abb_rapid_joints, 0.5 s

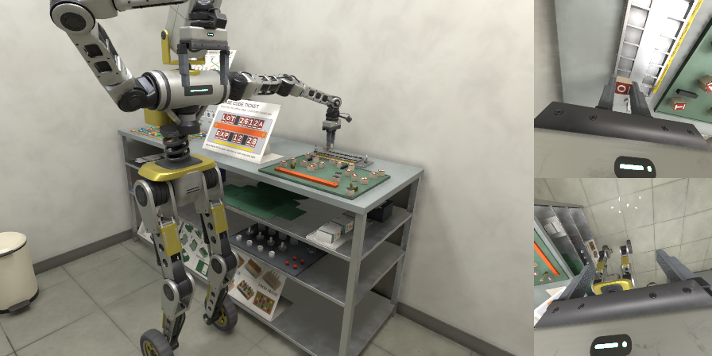R joints 148 39 -115 99 -45 98 -126, 364 -173 1267, 0 0 -100, 0 -100 0, 110. L joints 59 92 -94 37 -61 71 -57, 184 768 916, 1 0 -100, 4 -100 0, 25. Torso joints 463. Base. Camera 1060 -731 1326, -62 71 -34, 75 66 2
T_ROB_R: MoveAbsJ [147.9,38.5,-114.6,99.1,-45.4,98.5,-125.9], vmax, fine, tool0;
T_ROB_R: g_MoveTo 110.0;
T_ROB_L: MoveAbsJ [59.4,91.6,-93.8,36.7,-60.6,70.7,-57.5], vmax, fine, tool0;
T_ROB_L: g_MoveTo 24.8;
Set_torso [463.1];
Set_base [0.0,0.0,0.0];

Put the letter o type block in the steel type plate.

T_ROB_L: MoveAbsJ [58.0,89.7,-95.1,34.1,-57.7,69.9,-59.3], vmax, fine, tool0;
T_ROB_L: g_MoveTo 14.8;
Set_base [0.1,0.1,0.0];
